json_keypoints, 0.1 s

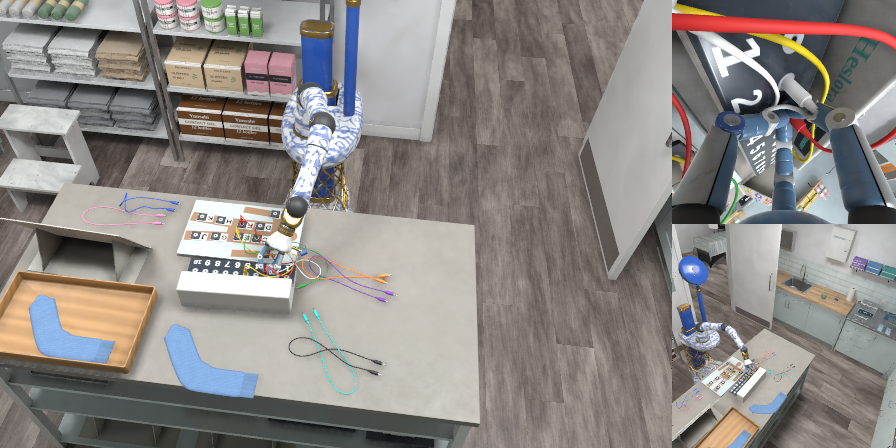R 822 -49 64, 63 -35 -70, 60 -35 72, 0, tips 0 -3 141, 12 3 144, -7 4 143. Base. Camera 2036 307 1796, -64 -6 -76, -11 99 1
{"arm": {"points": [747.0, -7.4, 147.3, 816.4, -45.6, 56.7, 828.4, -52.5, 71.0], "thumb": [0.0, -2.7, 141.0], "index": [11.8, 2.9, 144.5], "middle": [-7.4, 4.2, 143.4]}, "base": [0.0, 0.0, 0.000]}

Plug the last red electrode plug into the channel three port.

{"arm": {"points": [748.1, -7.3, 147.1, 807.9, -40.1, 45.0, 839.1, -58.0, 82.1], "thumb": [0.0, 16.4, 125.8], "index": [-23.8, -14.1, 112.9], "middle": [23.9, -14.2, 113.6]}}
